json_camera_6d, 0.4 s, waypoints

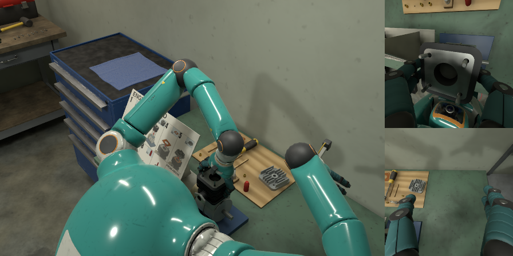R 366 135 1011, 49 28 83, 71 42 -56, 126, tips 0 -75 146, 12 74 147, -12 74 147. L 74 176 1163, -14 57 81, 64 67 -36, 92, tips 0 57 146, 12 -52 147, -12 -52 147. Base. Camera 1017, 0 -80 -60
{"right": {"position": [0.366, 0.135, 1.011], "rotation": [0.504, -0.864, -0.006, 0.712, 0.419, -0.564], "gripper": 0.126, "thumb": [0.000, -0.075, 0.146], "index": [0.012, 0.074, 0.147], "middle": [-0.012, 0.074, 0.147]}, "left": {"position": [0.074, 0.176, 1.163], "rotation": [0.752, -0.474, 0.459, 0.645, 0.673, -0.362], "gripper": 0.092, "thumb": [0.000, 0.057, 0.146], "index": [0.012, -0.052, 0.147], "middle": [-0.012, -0.052, 0.147]}, "base": [0.000, 0.000, 0.000]}

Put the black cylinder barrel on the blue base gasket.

{"right": {"position": [0.365, 0.135, 1.009], "rotation": [0.507, -0.862, 0.007, 0.715, 0.416, -0.561], "gripper": 0.126, "thumb": [0.000, -0.075, 0.146], "index": [0.012, 0.074, 0.147], "middle": [-0.012, 0.074, 0.147]}, "left": {"position": [0.074, 0.178, 1.160], "rotation": [0.748, -0.479, 0.460, 0.651, 0.667, -0.364], "gripper": 0.077, "thumb": [0.000, 0.025, 0.143], "index": [0.012, -0.030, 0.146], "middle": [-0.012, -0.029, 0.146]}, "base": [0.000, 0.000, 0.000]}
